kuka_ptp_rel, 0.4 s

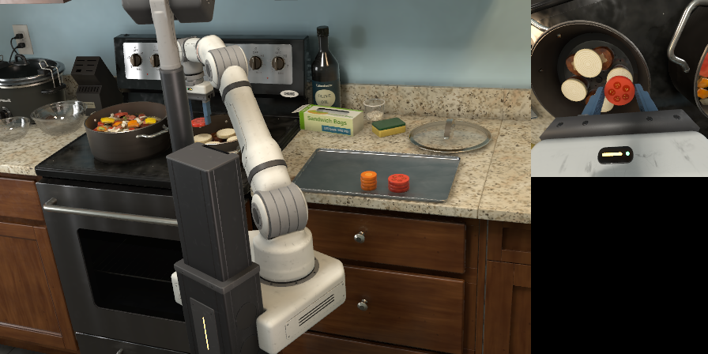R joints -65 41 60 0 79 50, 335 600 131, -1 -1 -100, -26 97 -1, 55. Torso joints 461. Base. Camera -996 -1084 923, 62 66 -43, 69 -71 -10

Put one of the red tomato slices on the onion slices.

PTP_REL {A1 -0.01, A2 0.64, A3 3.00, A4 0.00, A5 -3.64, A6 0.01}
GRIP(54.7)
